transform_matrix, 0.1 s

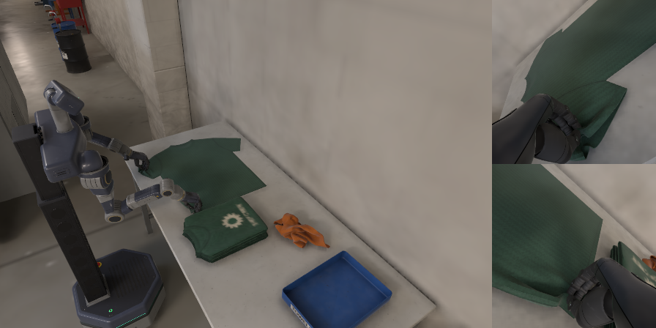R 472 -229 15, 2 0 -100, 100 0 2, 0, tips 17 47 120, 20 60 125, 4 59 124, -12 57 122, -28 58 109. L 353 251 15, 2 0 -100, -100 0 -2, 0, tips 16 -49 119, 21 -60 125, 4 -57 123, -12 -57 122, -28 -59 109. Base. Camera 60 -1471 1231, 41 70 -59, 86 -52 -1
right matrix: 0.000 1.000 0.015 0.472 1.000 0.000 0.000 -0.229 0.000 0.015 -1.000 0.015; gripper: 0.000; thumb: 0.017 0.047 0.120; index: 0.020 0.060 0.125; middle: 0.004 0.059 0.124; ring: -0.012 0.057 0.122; little: -0.028 0.058 0.109
left matrix: 0.001 -1.000 0.023 0.353 -1.000 -0.001 0.001 0.251 0.000 -0.023 -1.000 0.015; gripper: 0.000; thumb: 0.016 -0.049 0.119; index: 0.021 -0.060 0.125; middle: 0.004 -0.057 0.123; ring: -0.012 -0.057 0.122; little: -0.028 -0.059 0.109
base: 0.000 0.000 0.000

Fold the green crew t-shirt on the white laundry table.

right matrix: 0.000 1.000 0.013 0.474 1.000 0.000 -0.001 -0.229 -0.001 0.013 -1.000 0.014; thumb: 0.019 0.067 0.110; index: 0.020 0.043 0.119; middle: 0.005 0.050 0.121; ring: -0.012 0.055 0.122; little: -0.028 0.057 0.109
left matrix: 0.001 -1.000 0.023 0.356 -1.000 -0.001 0.001 0.251 -0.001 -0.023 -1.000 0.014; thumb: 0.019 -0.067 0.110; index: 0.020 -0.042 0.118; middle: 0.004 -0.051 0.121; ring: -0.012 -0.055 0.122; little: -0.028 -0.057 0.109
